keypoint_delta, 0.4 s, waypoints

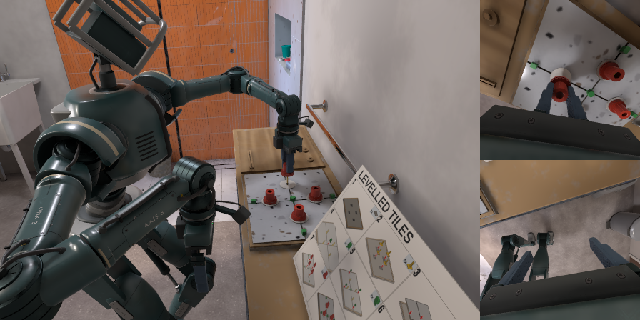R -98 507 520, -1 100 0, 1 0 -100, 110. L 130 541 977, 0 100 0, 30 0 -95, 25. Base. Camera 635, -2 46 89, 100 5 0

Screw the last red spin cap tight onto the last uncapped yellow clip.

R500500500 L501507498498500509502500493 B500500500
